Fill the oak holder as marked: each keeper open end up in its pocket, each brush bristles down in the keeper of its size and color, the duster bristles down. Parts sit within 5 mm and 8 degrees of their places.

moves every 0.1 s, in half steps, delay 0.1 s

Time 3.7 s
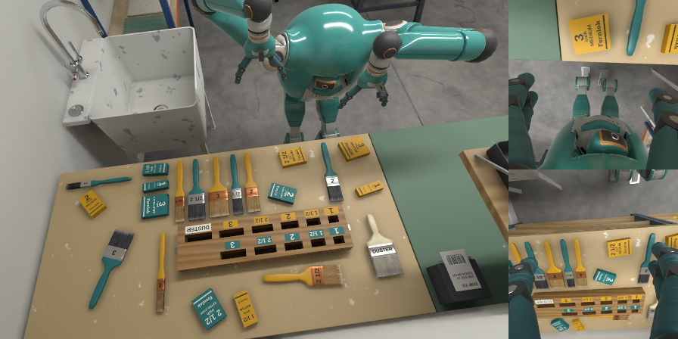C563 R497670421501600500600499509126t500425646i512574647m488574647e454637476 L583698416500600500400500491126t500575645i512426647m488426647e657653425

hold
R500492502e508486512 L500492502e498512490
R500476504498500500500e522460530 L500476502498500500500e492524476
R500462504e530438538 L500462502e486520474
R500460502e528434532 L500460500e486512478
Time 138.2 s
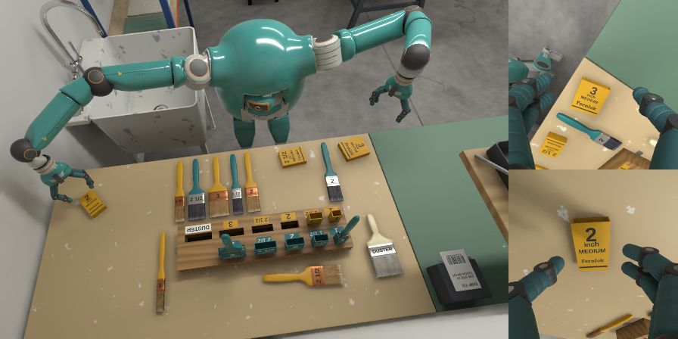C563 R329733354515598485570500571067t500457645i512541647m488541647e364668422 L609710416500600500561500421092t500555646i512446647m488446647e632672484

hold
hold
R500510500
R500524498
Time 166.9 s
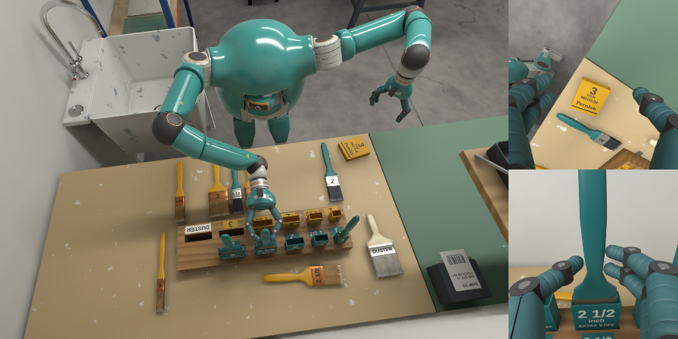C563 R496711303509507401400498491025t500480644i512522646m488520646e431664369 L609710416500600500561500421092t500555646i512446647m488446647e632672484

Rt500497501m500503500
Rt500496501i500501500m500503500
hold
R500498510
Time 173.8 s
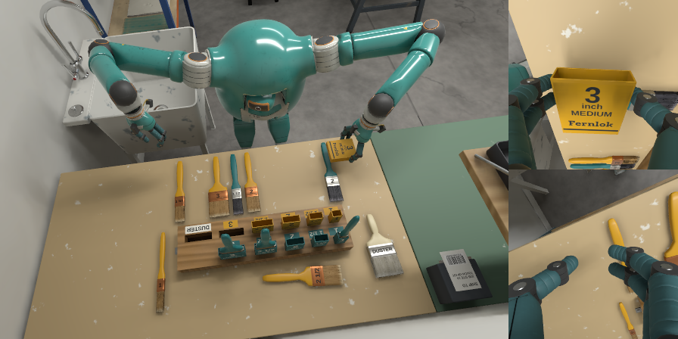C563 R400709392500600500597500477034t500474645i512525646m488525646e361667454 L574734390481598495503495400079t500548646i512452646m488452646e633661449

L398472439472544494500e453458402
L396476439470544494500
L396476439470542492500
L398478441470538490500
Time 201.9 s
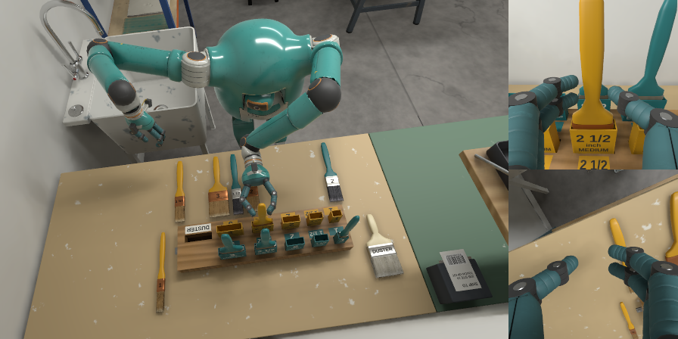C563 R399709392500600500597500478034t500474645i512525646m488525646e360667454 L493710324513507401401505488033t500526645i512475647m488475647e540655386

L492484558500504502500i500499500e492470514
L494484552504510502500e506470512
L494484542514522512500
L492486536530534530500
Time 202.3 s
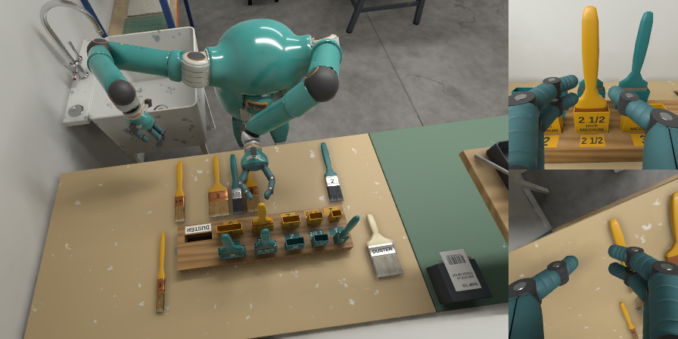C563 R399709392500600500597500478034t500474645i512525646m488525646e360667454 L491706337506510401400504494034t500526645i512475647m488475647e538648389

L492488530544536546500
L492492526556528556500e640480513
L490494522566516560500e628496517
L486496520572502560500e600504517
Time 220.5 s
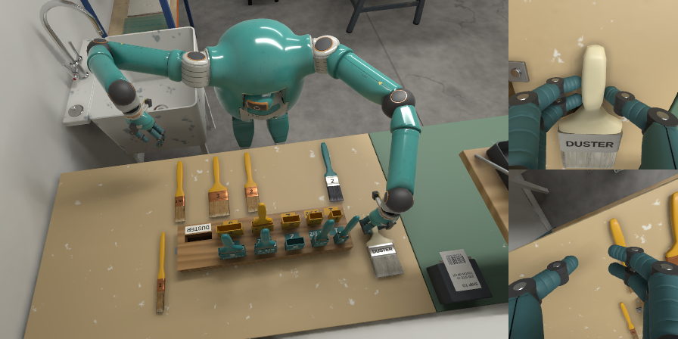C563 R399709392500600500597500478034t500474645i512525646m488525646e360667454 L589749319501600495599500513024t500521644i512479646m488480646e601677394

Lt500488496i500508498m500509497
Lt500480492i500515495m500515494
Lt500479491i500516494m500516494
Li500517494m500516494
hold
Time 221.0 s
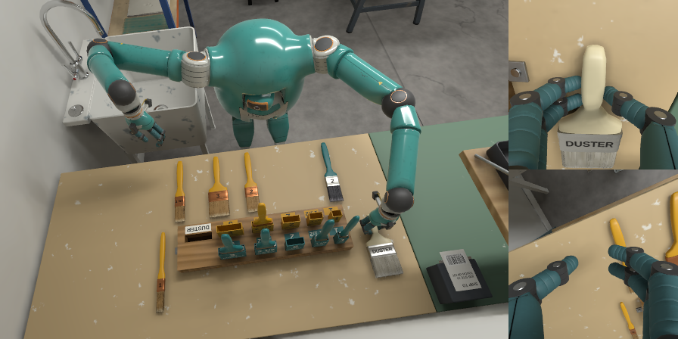C563 R399709392500600500597500478034t500474645i512525646m488525646e360667454 L589749319501600495599500513019t500518644i512481646m488482645e601677394

hold
L500476502
L502450506498498500500
L506420518496498500500
L508402534494496500500
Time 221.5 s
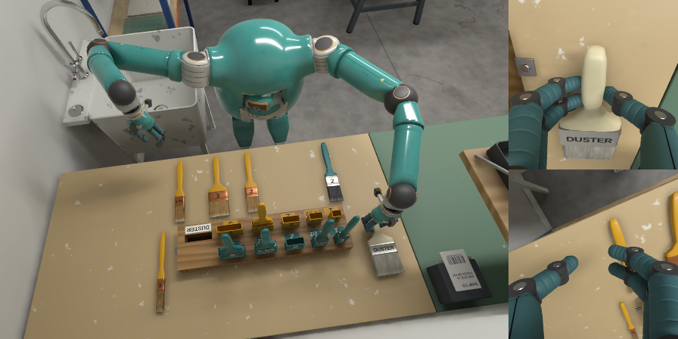C563 R399710392500600500597500478034t500474645i512525646m488525646e360667454 L590742320501600495599500513019t500518644i512481646m488482646e602674395

Re500500500 L504394546486494498500e552434564
L494396556480492498500e556436578
L478404560472492496500e554446586
L462412558464490494500
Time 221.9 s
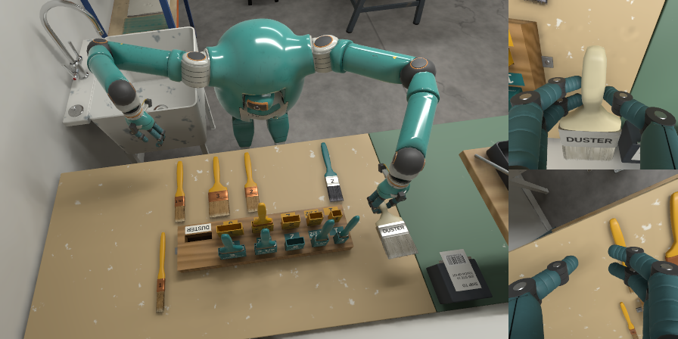C563 R399710392500600500597500478034t500474645i512525646m488525646e360667454 L590720330503598483598500518019t500518644i512481646m488482646e613661408

L442422552458492494500
L422428546454494492500
L406438539456502486500
L396446531458514478500
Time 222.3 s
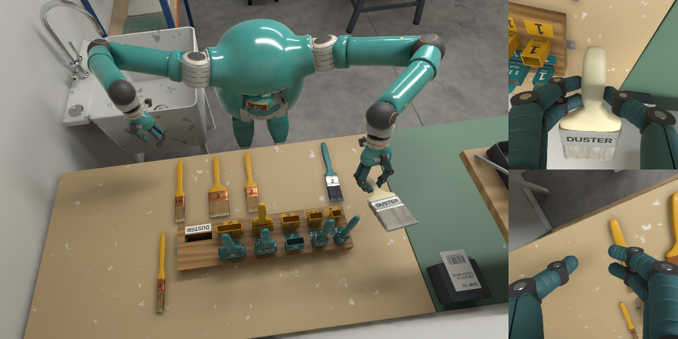C563 R399709392500600500597500478034t500474645i512525646m488525646e360667454 L576703341511587452597500523019t500518644i512481646m488482646e621654423

L388456521466524468500e460464462
L384462513472532460500e436458440
L384468507478536452500e418458430
L386474503482540446500e400462429
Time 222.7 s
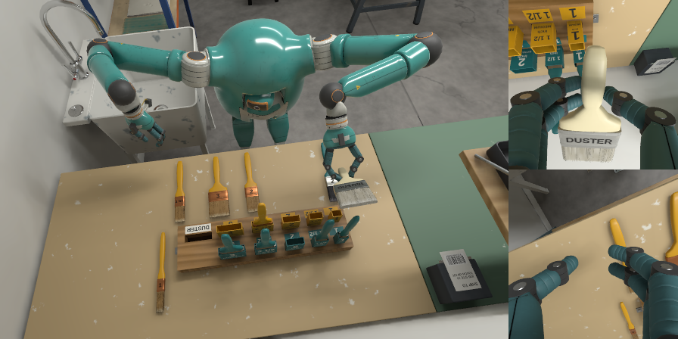C563 R399709392500600500597500478034t500474645i512525646m488525646e360667454 L553693344519568430598479506019t500518644i512481646m488482646e613647416

L386478497486540440500e390460435
L388480493488538438500e380462443
L388484491492536436500e372466453
L388486489492534436500e368472465
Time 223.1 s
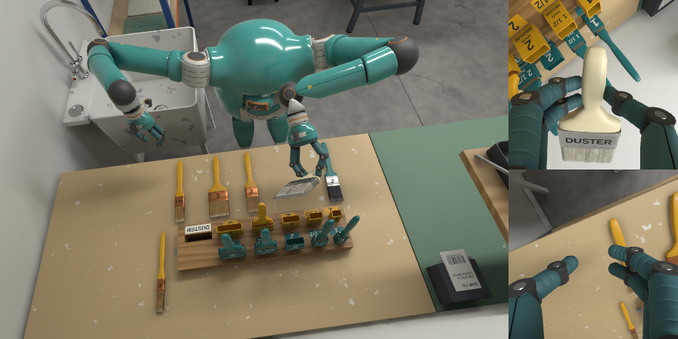C563 R399709392500600500597500478034t500474645i512525646m488525646e360667454 L528688343524550417576437484019t500518644i512481646m488482646e589638402

L388490485494530436500e366478477
L388490483494528434500
L388490481494528434500
L388494481496526432500
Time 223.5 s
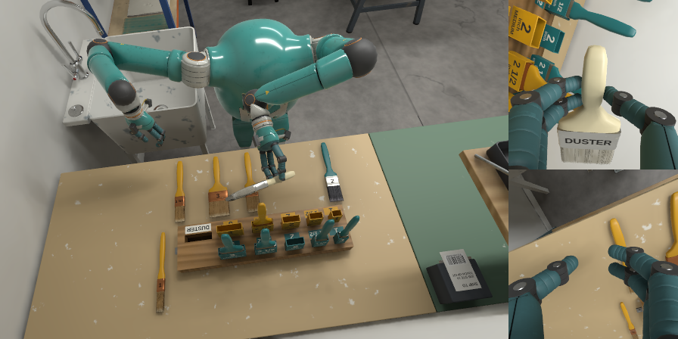C563 R399710392500600500597500478034t500474645i512525646m488525646e360667454 L504685340526533409532409475019t500518644i512481646m488482646e560633396

L390496479496524430500
L394496477496522430500e378512523
L394498475496520428500e390526521
L398502473496518426500e406546511
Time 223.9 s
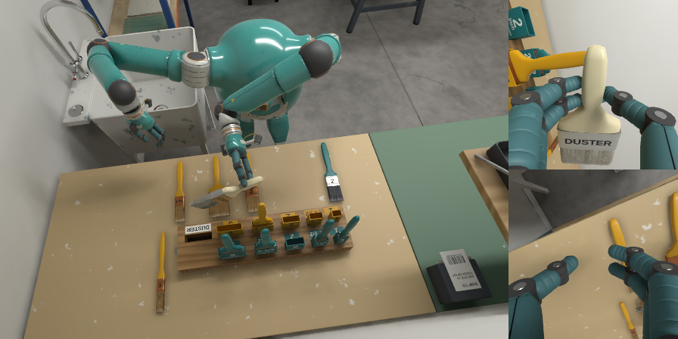C563 R399709392500600500597500478034t500474645i512525646m488525646e360667454 L483684335524519405484404476019t500518644i512481646m488482646e533635399

L404506471498516426500e414550512
L408504471500514424500e416548520
L414506472504512422500e434556512
L418512472506510420500
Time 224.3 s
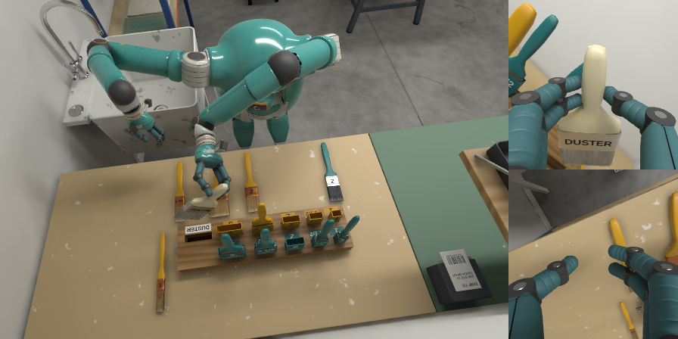C563 R399709392500600500597500478034t500474645i512525646m488525646e360667454 L459685328519504402428433483019t500518644i512481646m488482646e513645402

L426514468508510422500
L432516468510510426500e458566508
L442524466510510436500
L452534466512510450500
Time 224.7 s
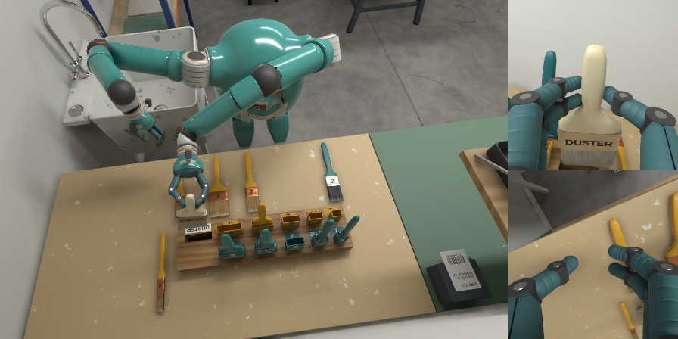C563 R399709392500600500597500478034t500474645i512525646m488525646e360667454 L444687323515500401404478486019t500518644i512481646m488482645e500659405

L470538472508508470500
L488538478504504488500
L498524486
hold
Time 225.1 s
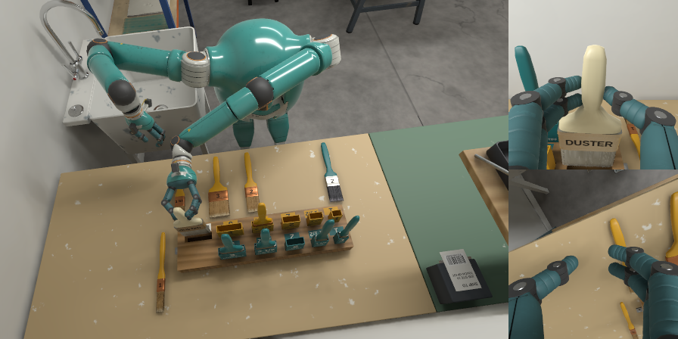C563 R399710392500600500597500478034t500474645i512525646m488525646e360667454 L436696317510503401401504490019t500518644i512481646m488482645e495672407

hold
L500500500
hold
hold
L502504492504498500500
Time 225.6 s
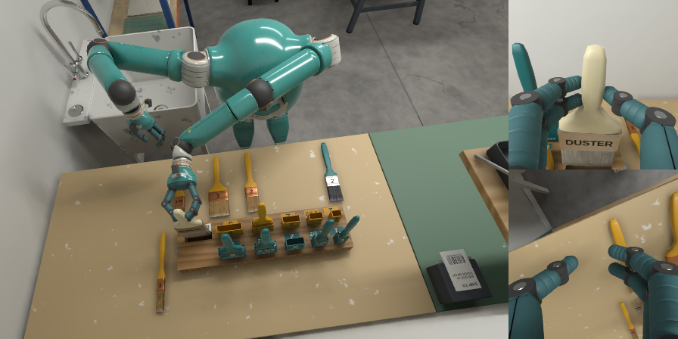C563 R399709392500600500597500478034t500474645i512525646m488525646e360667454 L436696316510503401401504490019t500518644i512481646m488482645e495674407

L504508486508496500500
L504514490
L502520498
L500520500
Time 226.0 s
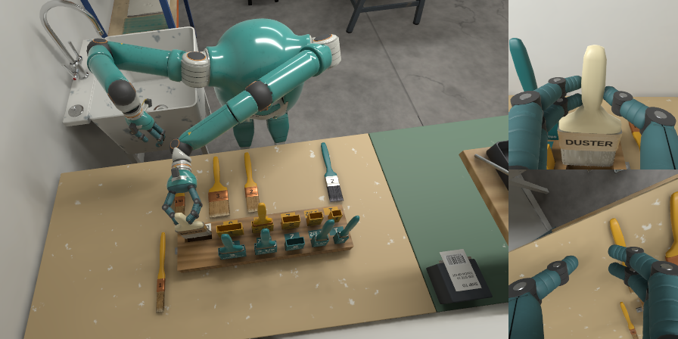C563 R399709392500600500597500478034t500474645i512525646m488525646e360667454 L437697314512506401401504489019t500518644i512481646m488482645e494677407

L500514500
L500510500
L496508502
L490506504e502528498
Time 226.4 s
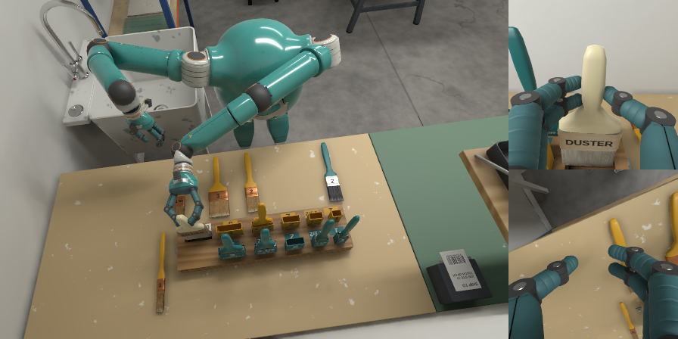C563 R399709392500600500597500478034t500474645i512525646m488525646e360667454 L437701314512506401401504489019t500518644i512481646m488482645e494679407

L494504500e508536492
L504504496e508524490
L506502496e504510494
L502512502500500502500
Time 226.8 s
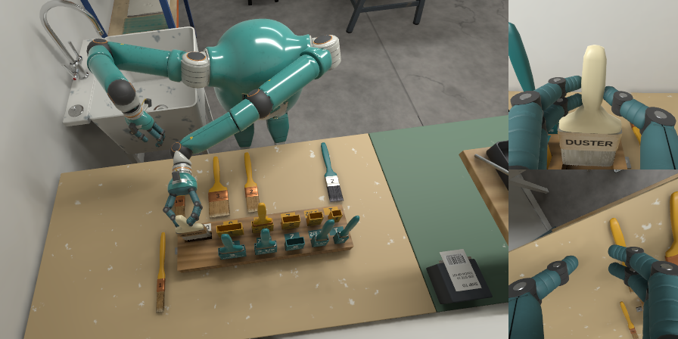C563 R399709392500600500597500478034t500474645i512525646m488525646e360667454 L436702314512507401401504489019t500518644i512481646m488482645e495685406

L504514502500500504500
L506518502500500504500
L508522500500500504500
L506526500
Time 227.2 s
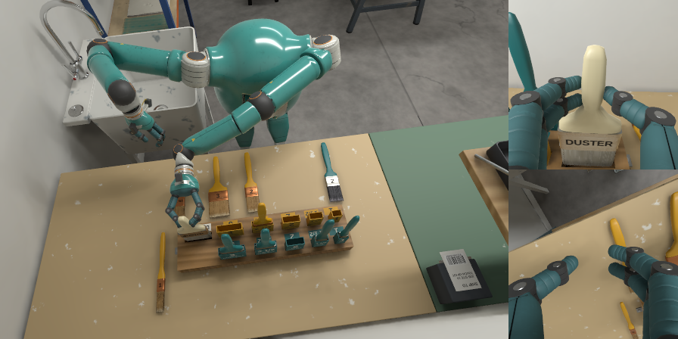C563 R399709392500600500597500478034t500474645i512525646m488525646e360667454 L437705315512507401401501488019t500518644i512481646m488482645e496686405

L504526502
L500522502
L500514500
L500506500
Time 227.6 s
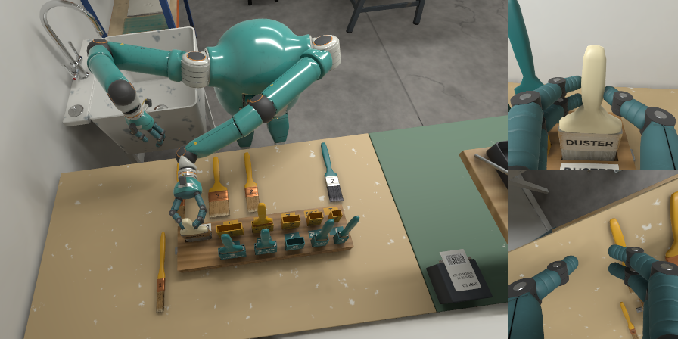C563 R399709392500600500597500478034t500474645i512525646m488525646e360667454 L438711315512507401401500488019t500518644i512481646m488482645e497689404

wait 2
Lt500490497i500509497m500508498
Lt500501500i500501500m500501500
Lt500501500i500499500m500499500
Lt500502500i500498500m500497500
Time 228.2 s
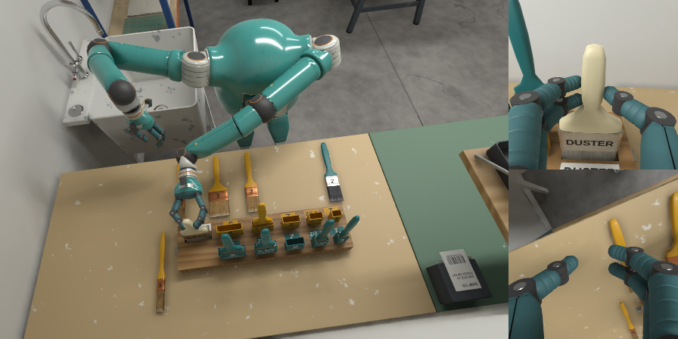C563 R399709392500600500597500478034t500474645i512525646m488525646e360667454 L438711315512507401401500488022t500520644i512480646m488481646e497689404

L498504500500500502500t500503500i500496500m500496500
hold
hold
hold
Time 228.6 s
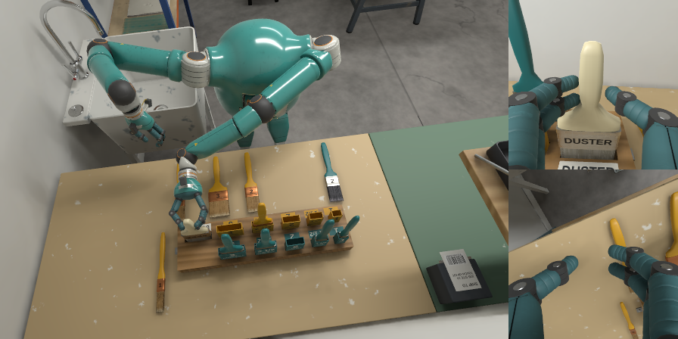C563 R399709392500600500597500478034t500474645i512525646m488525646e360667454 L438712315512507401401499488029t500523644i512476646m488478646e496690405

L500498510t500501500m500499500
L498494526t500502500i500499500m500498500
L496488542t500503501
L492486556m500498500
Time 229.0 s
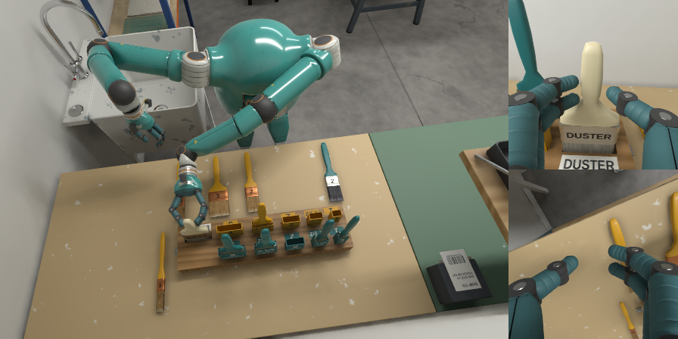C563 R399709392500600500597500478034t500474645i512525646m488525646e360667454 L438711317512507401401500488031t500524645i512476646m488476646e498688403

L498488552502500502500i500499500
L508494540502500508500t500501500
L522500528508500526500
L532506522518498554500
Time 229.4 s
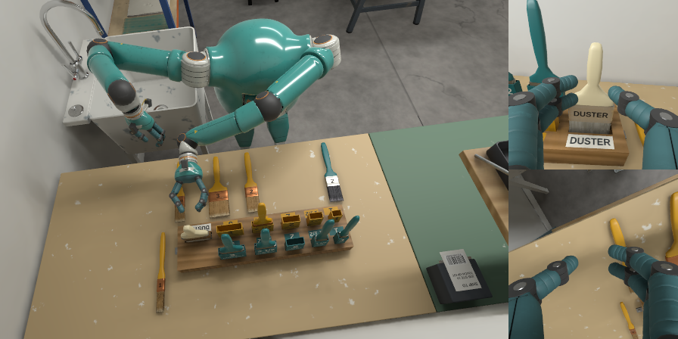C563 R399709392500600500597500478034t500474645i512525646m488525646e360667454 L438709329511509401401495489034t500526645i512474646m488475646e501681400

L536508522528492576500
L534508524532484586500
L528510528535476588500
L522512532534468586500
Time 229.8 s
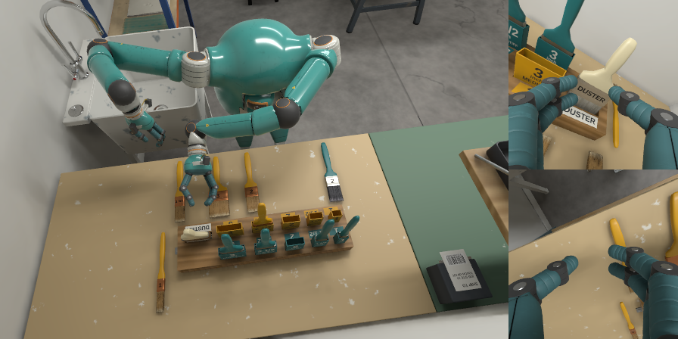C563 R399709392500600500597500478034t500474645i512525646m488525646e360667454 L446711334506534406420445475035t500527645i512474646m488475646e515678390

L518510536536462582500
L516510540536456578500
L514512542538448574500
L508512544538442568500
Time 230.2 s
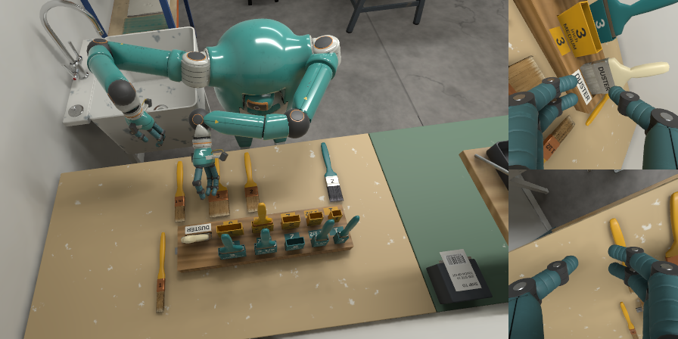C563 R399709392500600500597500478034t500474645i512525646m488525646e360667454 L450714343502561421476424440035t500527645i512474646m488475646e523686386

L504510548538438562500e490524506
L502510548536434556500e494494502
L500512546536430550500e498468498
L500512544538426544500e502458498
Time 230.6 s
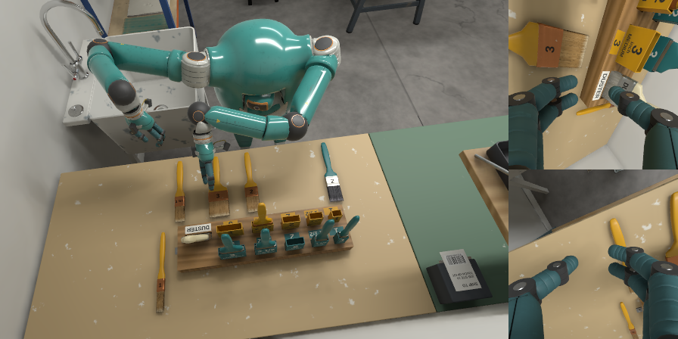C563 R399710392500600500597500478034t500474645i512525646m488525646e360667454 L450716352502580440532443424035t500527645i512474646m488475646e522691387

L498512542538424538500e502452498
L496512540538420534500e504448498
L496516538536418530500e502460500
L496518538536416524500e498490502
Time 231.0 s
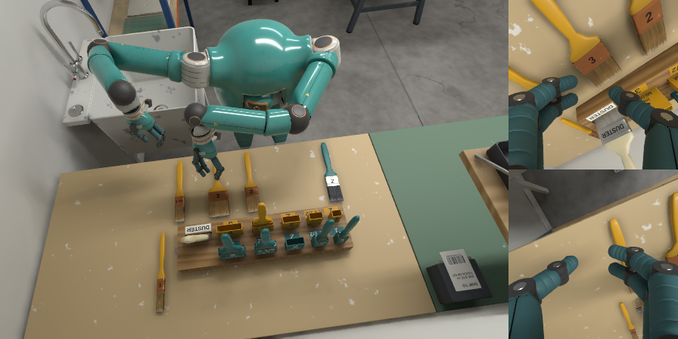C563 R399710392500600500597500478034t500474645i512525646m488525646e360667454 L450720363502595470587483453035t500527645i512474646m488475646e522681386

L496532538534420518500e500506500
L496550536528430512500e502524498
L498552528518450508500
L498554516508476502500
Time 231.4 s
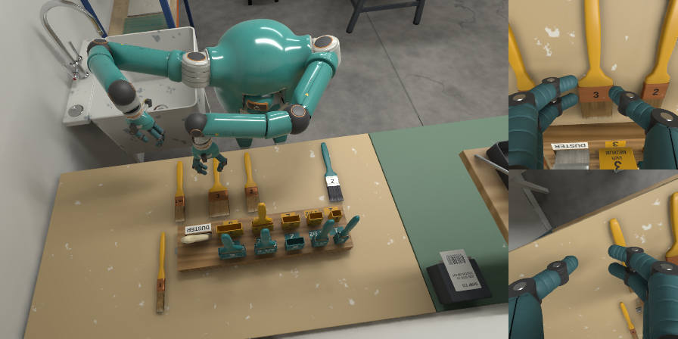C563 R399709392500600500597500478034t500474645i512525646m488525646e360667454 L449728372501600493600500505035t500527645i512474646m488475646e522681386

L500542506502492500500
L500520502
hold
hold
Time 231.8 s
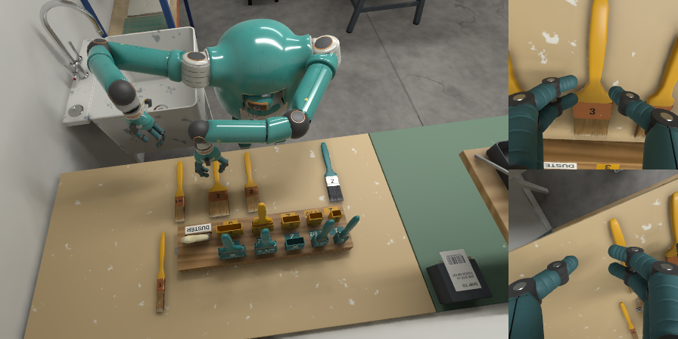C563 R399709392500600500597500478034t500474645i512525646m488525646e360667454 L449735373501600495599500512035t500527645i512474646m488475646e523687386

hold
L502510500
L502524502500502500500
L504538502
L504546502
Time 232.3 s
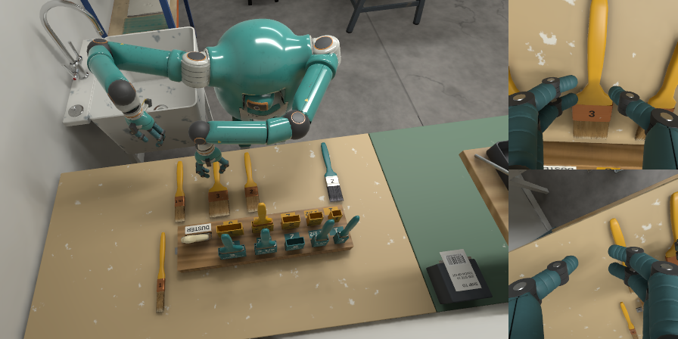C563 R399709392500600500597500478034t500474645i512525646m488525646e360667454 L449737374501600495599500511035t500527645i512474646m488475646e523689386

L502546502
L500540502t500497500i500503500m500503500
L500532500t500496499
L500522500t500498500
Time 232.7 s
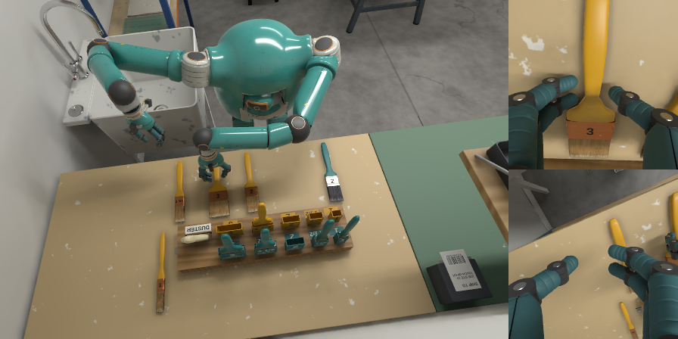C563 R399709392500600500597500478034t500474645i512525646m488525646e360667454 L450747374501600495599500511034t500526645i512475646m488475646e524694386

L500512500t500496499i500503499m500503499
Lt500491497i500507498m500507498
Lt500489497i500508498m500508498
Lt500490497i500508498m500507498
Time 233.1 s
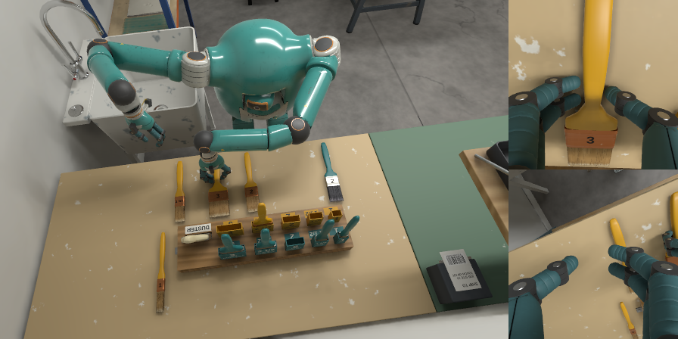C563 R399709392500600500597500478034t500474645i512525646m488525646e360667454 L450749374500600495599500511027t500522644i512478646m488478646e524696386

Lt500485494i500513496m500511496
Lt500484493i500515495m500513496
Lt500483493i500517495m500514496
hold
Lt500482492
Lm500514495
L502498500
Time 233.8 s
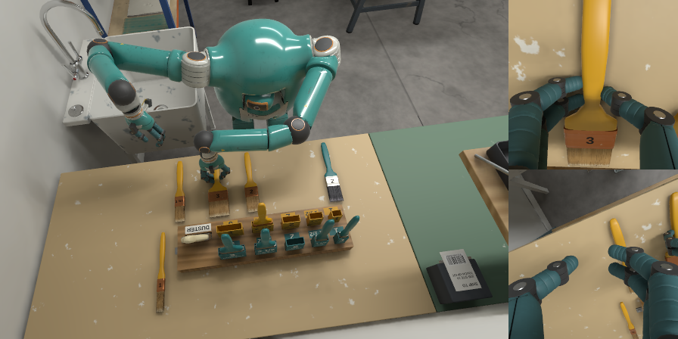C563 R399709392500600500597500478034t500474645i512525646m488525646e360667454 L450750374500600495599500511017t500516643i512481645m488483645e524696386

L502478496498502498500
L502452492496508498500
L504430480488526496500
L506416470478546490500e500432496
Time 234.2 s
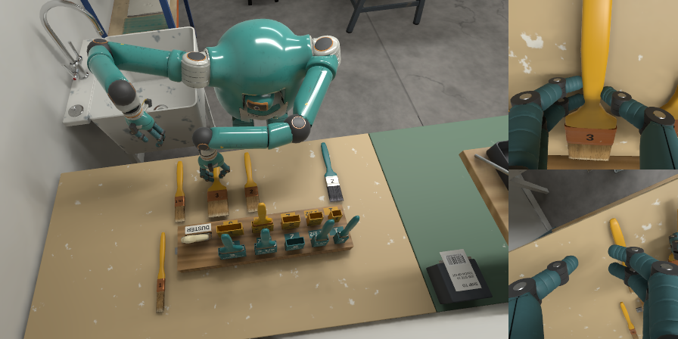C563 R399709392500600500597500478034t500474645i512525646m488525646e360667454 L450743372501600493600499506017t500516643i512482645m488483645e524693386

L510418464472564482500e496424500
L510428462468574474500
L512436460466578466500
L512440458466576460500
